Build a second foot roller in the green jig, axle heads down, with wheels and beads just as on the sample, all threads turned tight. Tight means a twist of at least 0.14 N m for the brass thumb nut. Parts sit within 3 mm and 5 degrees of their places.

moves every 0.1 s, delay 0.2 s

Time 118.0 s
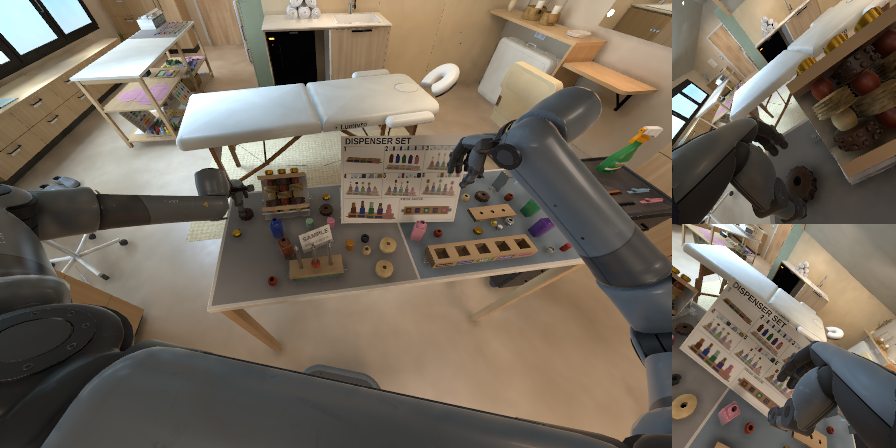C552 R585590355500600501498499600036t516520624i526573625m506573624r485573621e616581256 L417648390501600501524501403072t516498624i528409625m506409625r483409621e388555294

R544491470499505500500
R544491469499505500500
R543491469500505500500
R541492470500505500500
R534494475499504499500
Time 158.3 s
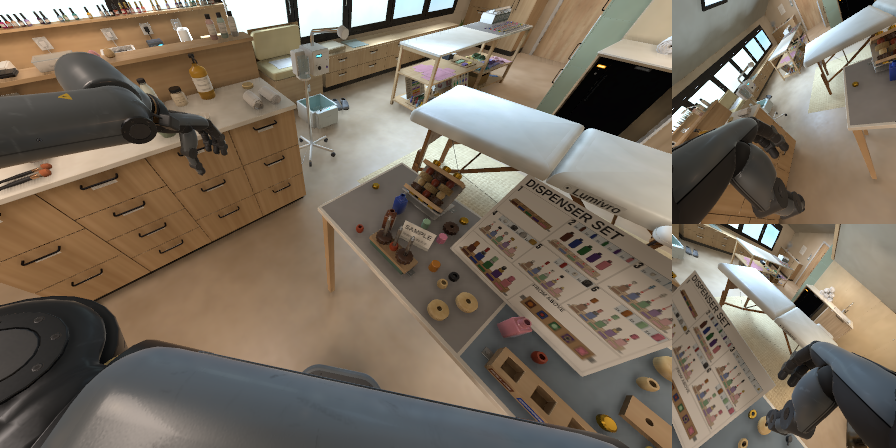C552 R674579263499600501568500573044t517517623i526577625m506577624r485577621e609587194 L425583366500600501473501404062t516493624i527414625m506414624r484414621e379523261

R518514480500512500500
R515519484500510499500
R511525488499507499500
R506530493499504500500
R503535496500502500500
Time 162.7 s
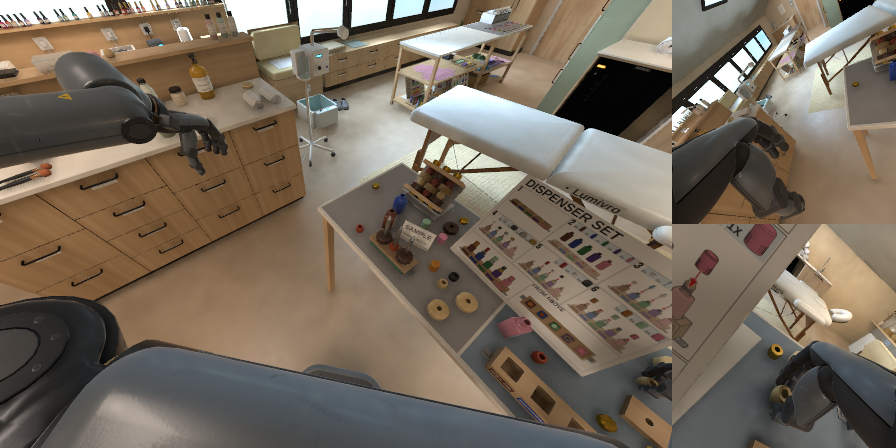C552 R684660253500600500585500553022t517526624i525564625m506565625r486563621e585610197 L425583366500600501473501404062t516493624i527414625m506414624r484414621e379523261

R500500500t501510497i500495498m500500499
hold
Rt501506499m500497500r500498500
hold
Rm500496499
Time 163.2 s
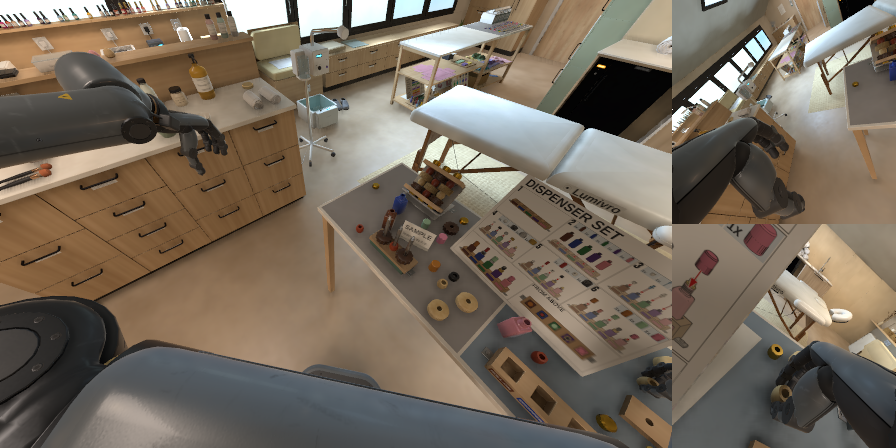C552 R684660253500600500585500553021t517528623i525565625m506566624r486561621e585610197 L425583366500600501473501404062t516493624i527414625m506414624r484414621e379523261

R500499500m500497499
R500494500
R500487500
R500476500
R500465500
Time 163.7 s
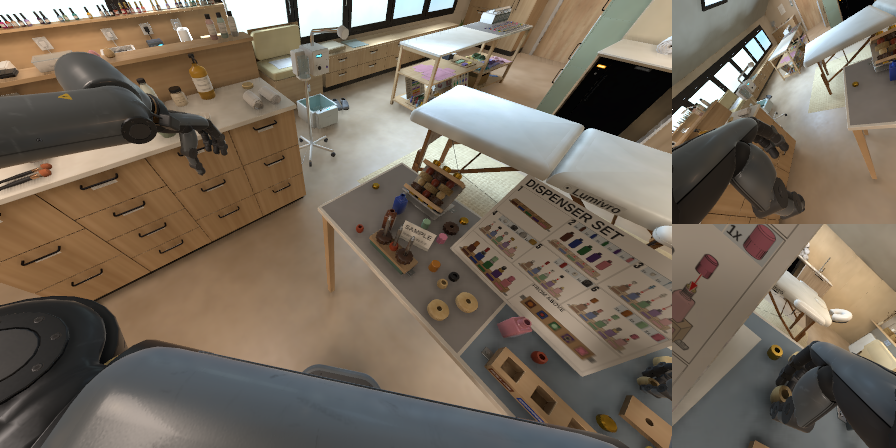C552 R684658253500600500585500553021t517527623i525564624m506565625r486559621e586610197 L425583366500600501473501404062t516493624i527414625m506414624r484414621e379523261

R500459500t501508498
R501457500i500495499
R501457500t502509498
R501457500i499494499m500497499
R500457500t501509498
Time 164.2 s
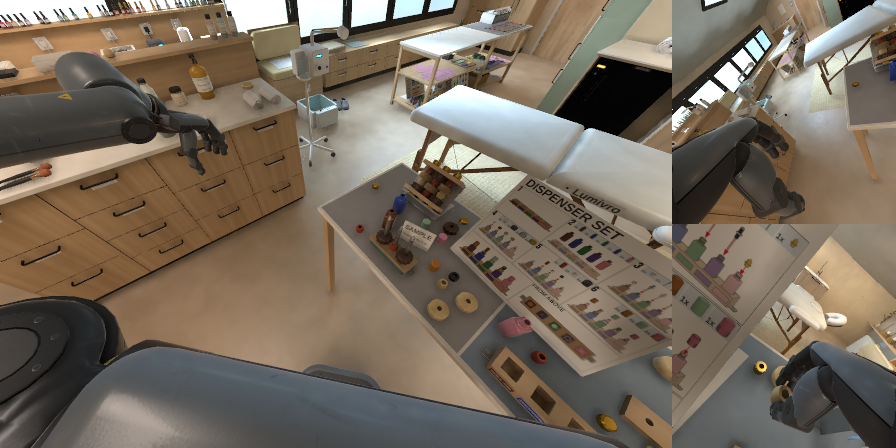C552 R684636253500600500585500553021t517527623i525564625m506565625r486559621e590606193 L425583366500600501473501404062t516493624i527414625m506414624r484414621e379523261

R500457501t501510498
R500456501
R500456500
R500457500
R500458501e518484500
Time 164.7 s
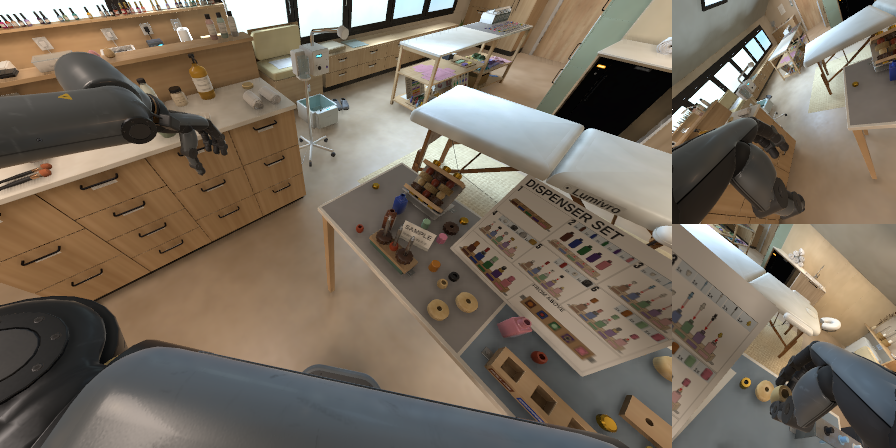C552 R684614254500600500585500553020t517528623i525564625m506565625r486559621e597600193 L425583366500600501473501404062t516493624i527414625m506414624r484414621e379523261

R498460503
R495463506
R491470513500499500500
R486478520500498500500
R480486527500497500500
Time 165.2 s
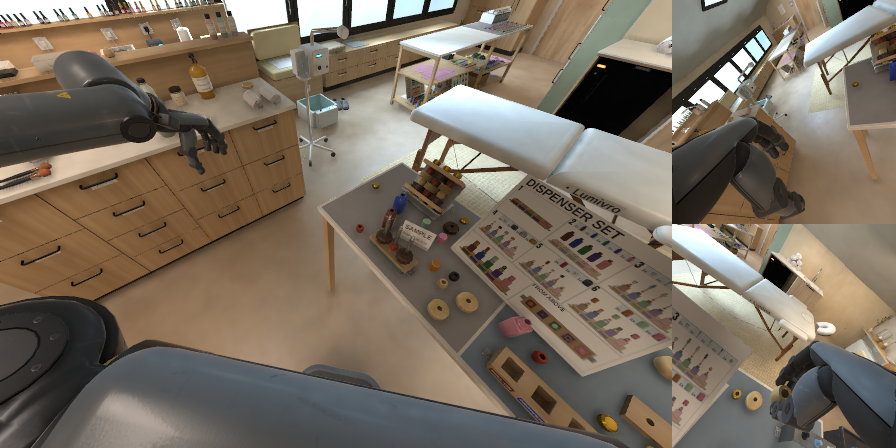C552 R683592256500600500585500553020t517528623i525564625m506565625r486559621e605592194 L425582366500600501473501404062t516493624i527414625m506414624r484414621e379523261

R476493533500496500500
R472499538500496501500
R469502541500496501500
R467504541500496500500
R467506539500496500500
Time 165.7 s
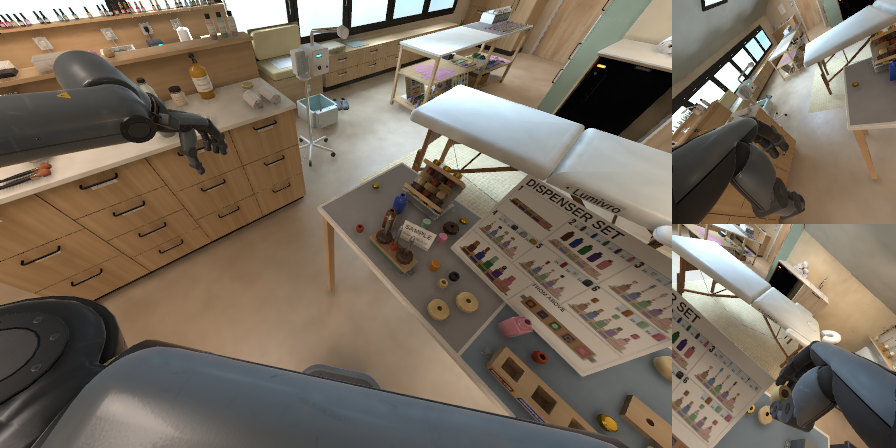C552 R670587274500600500581500558020t517528623i525564625m506565625r486559621e609592200 L425582366500600501473501404062t516493624i527414625m506414624r484414621e379523261

R466509535500496500500
R465512532500496500500e501501507
R463514530501496501500e500502506
R462517526501496501500
R460520523500497500500
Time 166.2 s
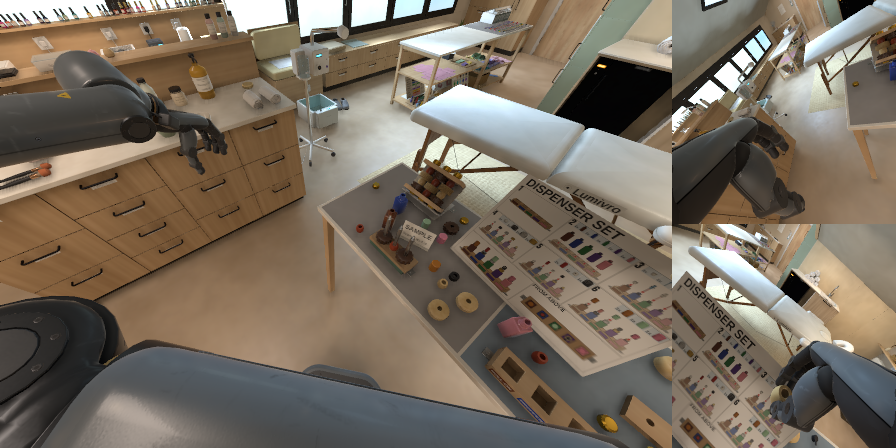C552 R652592294500600499577500564020t517528623i525564625m506565625r486559621e610592205 L425582366500600501473501404062t516493624i527414625m506414624r484414621e379523261

R459522521500497500500
R459524519500497501500
R458526517501497501500
R457527515501497500500
R457528515500497500500e498505505
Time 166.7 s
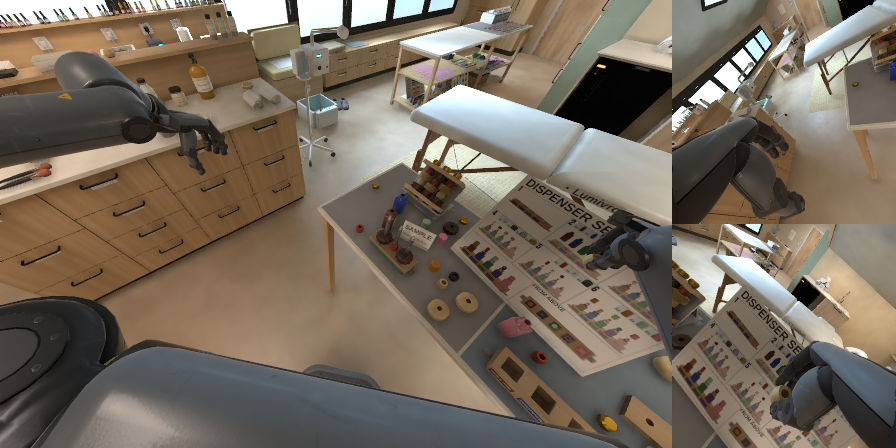C552 R627606307500600499573500569020t517528623i525564625m506565625r486559621e608596208 L425583366500600501473501404062t516493624i527414625m506414624r484414621e379523261

R457527515500497500500
R458527515500497500500
R458528515500497501500
R458527515500497501500
R459526514500497501500
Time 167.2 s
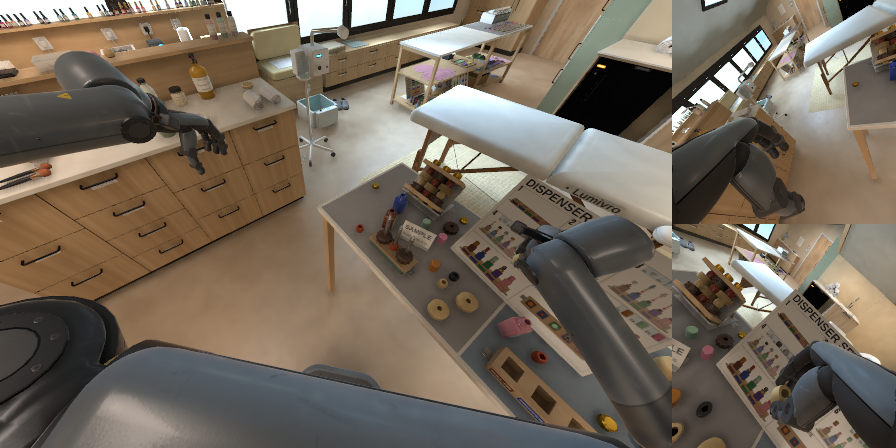C552 R606620315501600499569500572020t517528623i525564625m506565625r486559621e607600214 L425582366500600501473501404062t516493624i527414625m506414624r484414621e379523261

R462524513500497500500
R472518510
R483510506
R492505502
hold
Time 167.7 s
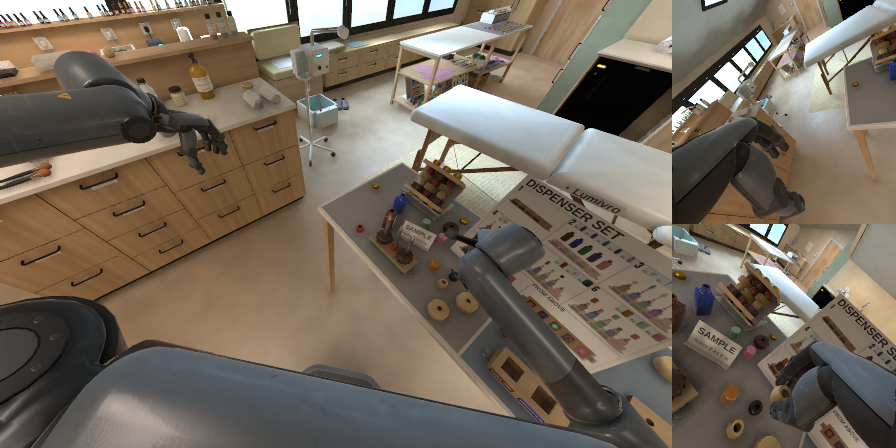C552 R586632322501600499566500575020t517528623i525564625m506565625r486559621e602606222 L425582366500600501473501404062t516493624i527414625m506414624r484414621e379523261

hold
hold
R500499500
R500494501e503492500 L500495500e499497500
R500486500e503484500 L500486500e499488500
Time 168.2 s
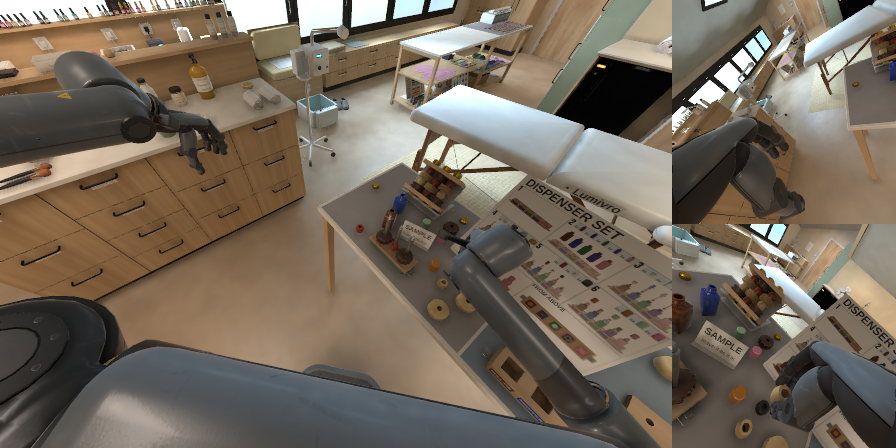C552 R586633322500600499566500575020t517528623i525564625m506565625r486559621e602606222 L425582366500600501473501404062t516493624i527414625m506414624r484414621e379523261

R500480500e501480499 L500479500e500480500
R500477499e500479500 L500477499e500478500
R500476499e501478500 L500476499e500479500
R500480500e501479499 L500480500e500479500
R500488501e500484498 L500488500e500484501
